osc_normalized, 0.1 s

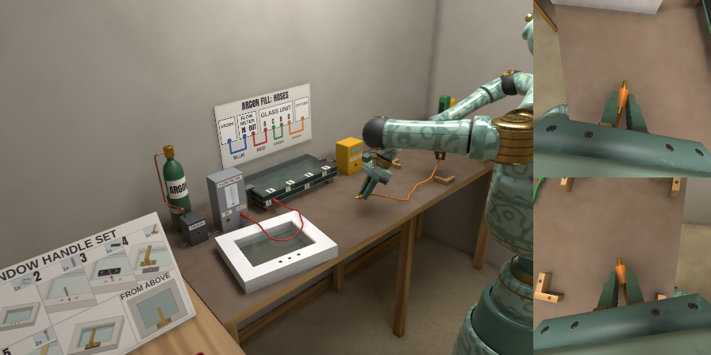R 501 -278 83, 17 -47 -86, -93 -36 1, 14. L 503 213 83, 19 46 -87, 93 -36 1, 14. Base. Camera -293 1159 749, 75 -50 -43, -58 -81 -9

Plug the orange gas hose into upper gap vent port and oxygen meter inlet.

[-0.003, 0.054, 0.008, -0.006, -0.006, 0.113, 1.00, 0.001, -0.003, 0.018, 0.006, 0.002, -0.111, 0.99, 0.000, 0.000, 0.000]
